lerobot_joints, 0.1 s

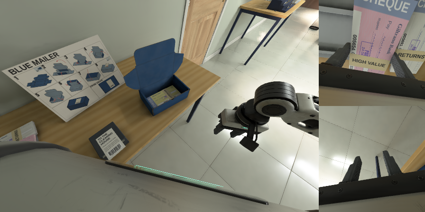R joints 55 59 -70 135 70 -94 72, 300 -200 142, 0 0 -100, 0 100 0, 50. L joints 50 119 -113 91 121 -35 -91, 48 635 68, 0 0 -100, 67 75 0, 91. Torso joints 454. Base. Head 12 56. Camera 109 15 535, 55 12 -83, 21 -98 0
{"right_j1.pos": 54.7, "right_j2.pos": 59.0, "right_j3.pos": -70.2, "right_j4.pos": 134.8, "right_j5.pos": 69.6, "right_j6.pos": -94.4, "right_j7.pos": 72.0, "right_grip.pos": 46, "left_j1.pos": 50.4, "left_j2.pos": 119.4, "left_j3.pos": -112.5, "left_j4.pos": 90.9, "left_j5.pos": 121.2, "left_j6.pos": -35.3, "left_j7.pos": -91.0, "left_grip.pos": 83, "t1.pos": 454.1, "forward.pos": 0.0, "left.pos": 0.0, "turn_left.pos": 0.0, "pan.pos": 11.9, "tilt.pos": 56.1}

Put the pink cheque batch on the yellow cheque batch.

{"right_j1.pos": 54.7, "right_j2.pos": 59.0, "right_j3.pos": -70.2, "right_j4.pos": 134.8, "right_j5.pos": 69.6, "right_j6.pos": -94.3, "right_j7.pos": 72.0, "right_grip.pos": 46, "left_j1.pos": 43.1, "left_j2.pos": 123.5, "left_j3.pos": -102.4, "left_j4.pos": 101.6, "left_j5.pos": 114.8, "left_j6.pos": -35.9, "left_j7.pos": -82.2, "left_grip.pos": 74, "t1.pos": 454.1, "forward.pos": -0.1, "left.pos": 0.0, "turn_left.pos": 0.0, "pan.pos": 11.9, "tilt.pos": 56.1}
